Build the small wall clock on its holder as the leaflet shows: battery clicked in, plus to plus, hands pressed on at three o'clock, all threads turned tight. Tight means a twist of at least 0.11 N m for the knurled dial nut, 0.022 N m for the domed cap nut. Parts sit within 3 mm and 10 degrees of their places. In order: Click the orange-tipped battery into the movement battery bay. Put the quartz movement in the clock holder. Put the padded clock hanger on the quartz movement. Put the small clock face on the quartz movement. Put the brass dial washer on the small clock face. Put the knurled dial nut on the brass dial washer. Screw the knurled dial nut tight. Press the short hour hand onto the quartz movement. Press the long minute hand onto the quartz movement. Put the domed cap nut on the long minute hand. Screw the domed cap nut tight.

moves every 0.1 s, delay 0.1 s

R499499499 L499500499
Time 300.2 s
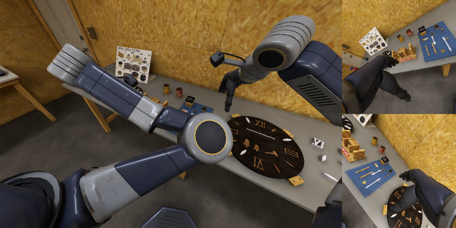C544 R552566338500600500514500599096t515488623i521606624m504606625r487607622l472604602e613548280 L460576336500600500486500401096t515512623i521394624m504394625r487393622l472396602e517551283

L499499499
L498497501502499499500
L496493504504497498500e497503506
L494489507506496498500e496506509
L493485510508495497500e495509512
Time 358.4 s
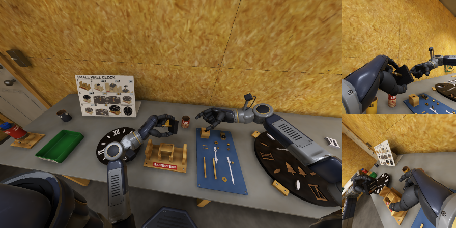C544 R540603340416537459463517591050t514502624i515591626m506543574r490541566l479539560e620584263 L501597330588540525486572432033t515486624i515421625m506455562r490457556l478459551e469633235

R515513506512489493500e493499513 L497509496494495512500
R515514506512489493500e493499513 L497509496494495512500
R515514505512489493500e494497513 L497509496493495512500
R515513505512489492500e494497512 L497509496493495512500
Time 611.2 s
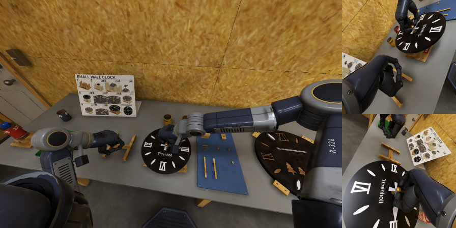C544 R496627324498600500413498549011t517528606i518566607m506544573r490539564l478540558e589542298 L438622314500600500432500426000t517459604i522450606m507456567r490458560l479460554e424631250

Rr500501501l500500501 Lt502495497i501505497
R501498499t499495500i499505500r500501501 Lt502500500i501500500m500500497r500499498l500499498
R501490498t499491500i499509500 Lt501502501i500498501m500499497r500499498l500499498
R503482497r500500501 Lt500502501m499500500r500500499l501500500
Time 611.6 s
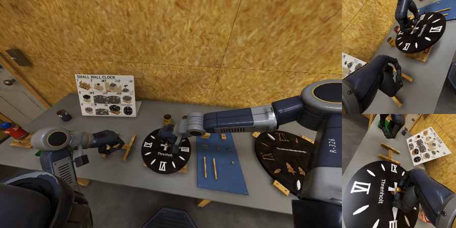C544 R496626324498600500413498549014t517526606i517567608m506543574r490540565l478540559e589542298 L438622314500600500432500426000t517460604i522449606m507456563r490457557l478458551e424631250

R514477492 Lm500500503r500501502l501501502
R527477486e526483477 Lt501497498i501503498m500501505r500501504l501502503
R539481481e539494469 Lt502489494i502510494r500501503
R546485478e552516462 Lt503484490i503515489m500500501r499500500l500500501
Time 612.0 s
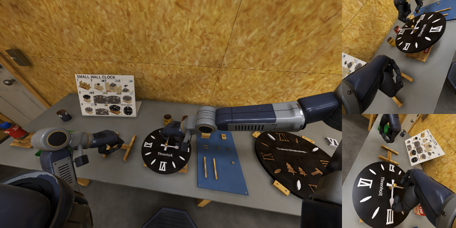C544 R504616320498600501413498550024t517519606i517574608m506543574r490540566l478540559e596536292 L438622313500600500432501426000t517460604i521449606m507456566r490458559l479460553e424630250

R549488478e554532456 Lt502488493i502511492m500500497r500499497l500499498
R548489479500500500500e548532451 Lt502492495i502507495
R543490480e538531451 Lt501497498i501503498m500500497
R538491482e528522453 Lt501502501i501498501m500500497r500499498l500499498
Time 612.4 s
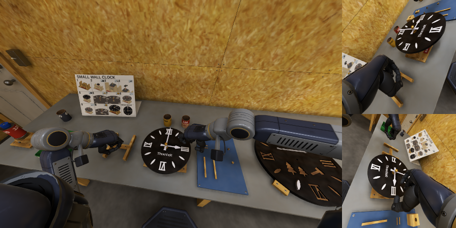C544 R524611312498600501413497550024t517519606i517574608m506543574r490540566l478540559e618545273 L437622314500600500432500426000t517459604i519449606m507456564r490457557l478459552e423631250

R532492485500500499500 Lm500499499r500500499l500499499
R527493488 Lt500502501m500500502r500501501l501500501
R520495490500499500500 Lt501497498i501503498m500500504r500501503l501501503
R514497493 Lt502490494i502510493r500501503
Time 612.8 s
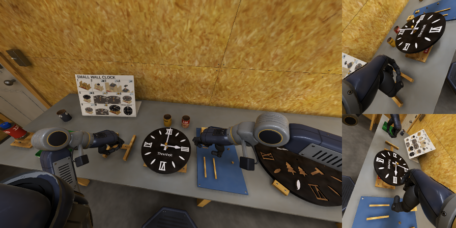C544 R538608306498600502413498550024t517519606i517574608m506543574r490540566l478540559e628552254 L438622314500600500432500426000t517461605i520447607m507456564r490458557l478458551e424631250

R508499496 Lt503484490i503515489m500500501r500500501l500500501
Lt502488493i503511492m500499497r500499498l500499498
Lt501492496i502507496m500500497
Lt501497499i502503499m500500497r500499498
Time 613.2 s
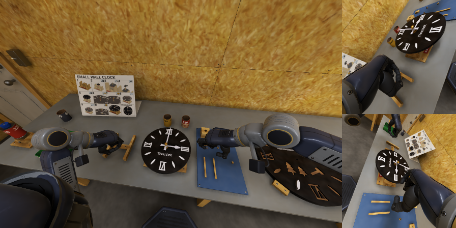C544 R541607305498600501413497549024t517519606i517574608m506543574r490540566l478540559e629554248 L438622314500600500432500426000t517459604i519449606m507455564r490457557l478458552e423631250

Lt500502501i501498501m500499497r499499498l500499498
Lt500503501m500499500r499500499l500500499
Lm500500503r500501501l501501502
Lt501497498i500503498m500501505r500502504l501502504
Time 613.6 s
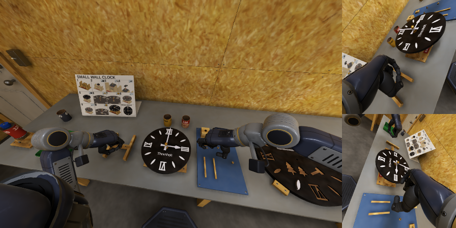C544 R541607305498600501413498549024t517519606i517574608m506543574r490540566l478540559e629554248 L438622314500600500432500426000t517461604i521447607m507455562r490457556l478458550e423631250

Lt502489494i502510493
Lt503483490i503515489m500500501r500500501l500500501
R499499499 Lt502487493i503512492m500500497r500499497l500499498
Lt501492496i502508496r500499497
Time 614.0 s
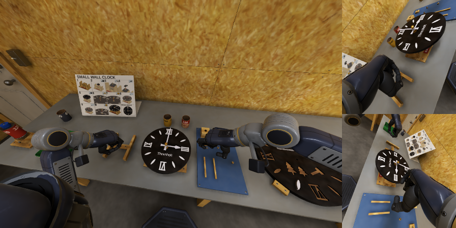C544 R541607305498600501413498549024t517519606i517574608m506543574r490540566l478540559e629554248 L438622314500600500432500426000t517459603i519449606m507455566r490458559l478459553e424631250

Lt501497499i502503499m500500497l500499498
Lt500502501i501499501m500499497r500499498l500499498
Lt500502501i501498501m500499500r500499499l500500499
Lm500500503r500500501l501501501
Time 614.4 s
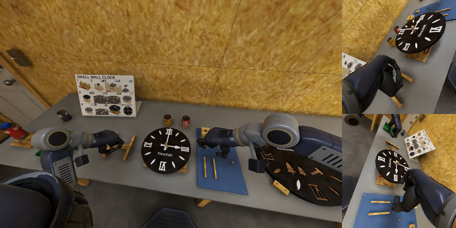C544 R541607305498600501413498549024t517519606i517574608m506543574r490540566l478540559e629554249 L438622314500600500432500426000t517460604i521448607m507455562r490457556l478458551e424631250

Lm500501505r500501503l501501503
Li499501500r500501504l501501503
Lt500499500i499502499m500501503r500501503l501501503
hold
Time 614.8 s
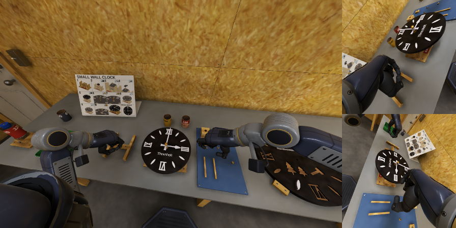C544 R541607305498600501413498549024t517519606i517574608m506543574r490540566l478540559e629554249 L438622314500600500432500426000t517461605i520448607m507456566r490458559l479459553e424631250

Li500502499
Lt501498500
hold
hold
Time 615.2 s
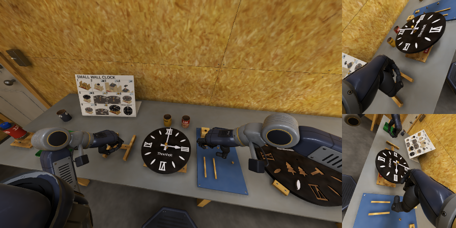C544 R541607305498600501413498549024t517519606i517574608m506543574r490540566l478540559e629554249 L438622314500600500432500426000t517461605i519449607m507456568r490458560l479460555e424631250

hold
hold
hold
hold
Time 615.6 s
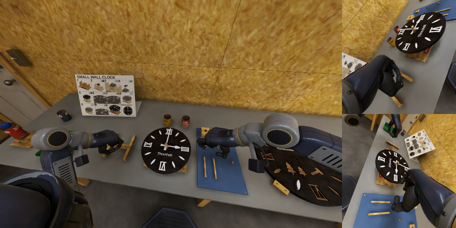C544 R541607305498600501413498549024t517519606i517574608m506543574r490540566l478540559e629554249 L438622314500600500432500426000t518460605i519448607m507456568r490458560l479460555e424631250

hold
hold
hold
hold
hold
hold
hold
Li500502500
done
